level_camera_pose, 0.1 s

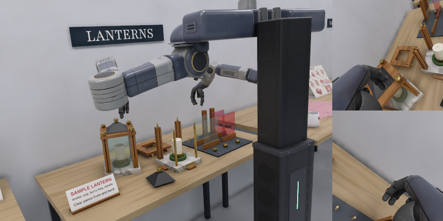R 165 352 1600, 0 100 0, -61 0 79, 38, tips 15 20 125, 24 73 125, 6 73 125, -10 40 66, -21 39 59. L -203 265 1126, 1 100 0, -3 0 -100, 62, tips 15 -8 125, 24 -85 125, 6 -85 126, -10 -40 66, -21 -39 60. Base. Camera 591, -2 23 97, 100 8 0
R541588650500600500439500579038t500500500i500500500m500500500r500500500l500500500 L449566532501600500497500400062t500500500i500500500m500500500r500500500l500500500 B500500500

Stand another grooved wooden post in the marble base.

R547590658500600500439500579038i500501500l501500500 Lt500501500l500500499
